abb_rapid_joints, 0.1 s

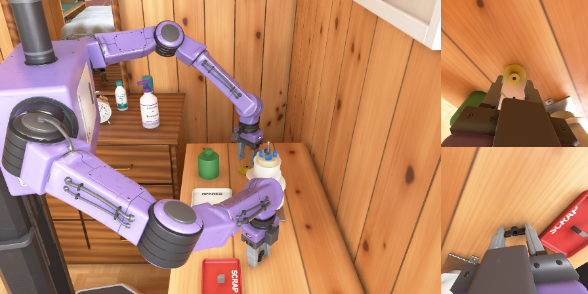R joints 67 40 86 85 49 84 -101, 521 -199 15, 0 -1 -100, -82 -57 0, 43. L joints 99 19 36 66 -39 -58 80, 594 208 50, 0 -1 -100, 57 -82 1, 48. Torso joints 764. Camera 284 -879 795, 16 84 -52, 98 -19 0
T_ROB_R: MoveAbsJ [67.1,40.2,86.2,84.6,49.2,83.6,-100.9], vmax, fine, tool0;
T_ROB_R: g_MoveTo 42.9;
T_ROB_L: MoveAbsJ [99.0,18.8,36.4,66.4,-38.9,-58.2,80.4], vmax, fine, tool0;
T_ROB_L: g_MoveTo 48.1;
Set_torso [764.3];

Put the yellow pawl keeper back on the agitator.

T_ROB_R: g_MoveTo 32.9;
T_ROB_L: MoveAbsJ [97.6,18.3,36.4,65.1,-39.1,-57.6,79.9], vmax, fine, tool0;
T_ROB_L: g_MoveTo 45.1;
